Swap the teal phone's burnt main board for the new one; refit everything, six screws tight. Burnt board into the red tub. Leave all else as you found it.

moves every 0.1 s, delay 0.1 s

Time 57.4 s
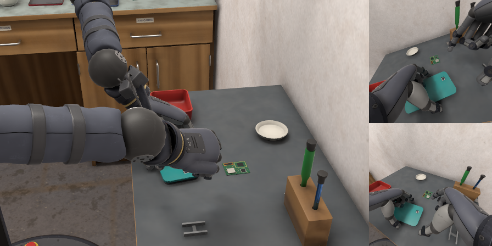C534 R504632419485584552596500527059t515497624i515597625m506544574r490540566l479539559e418568357 L498649441509594467404500473056t516502625i515406626m506456574r490460566l479461559e447591527

L500503501500500500500t499487500i500511500m500500497r500500497l501499497
L501502501t499497500i500501500m500500497r500500497
L501501501t499503499i500496499m500500497l500500498
Li499496499r500499499l500500499
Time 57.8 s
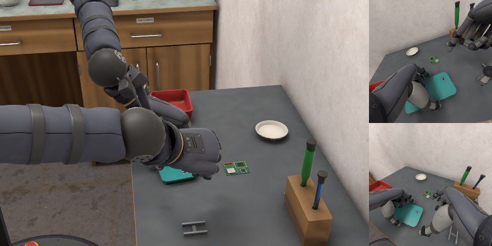C534 R504632419485584552596500527059t515497624i515597625m506544574r490540566l479539559e418568357 L497649441509594467404500473046t516496625i516413626m506456570r490460561l479460556e447591527

L500500501m500500501r500499501l500500501
Lt499503500i500496500m500500503r500500502l500500502
L500500500r500500503l500500503
Lm500500502
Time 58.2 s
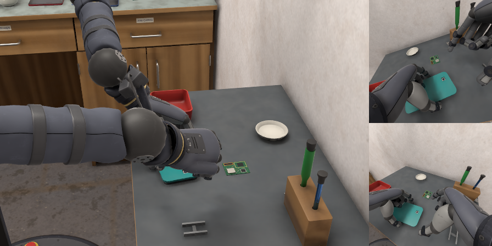C534 R504632419485584552596500527059t515497624i515597625m506544574r490540566l479539559e418568357 L498649441509594467404500473051t516499625i515409625m506456569r490459562l479460556e447591527

Lt500496500i500505500m500500504r500500504l500501503
Lt500491500i500505500
hold
L500500500t499496500i499505500
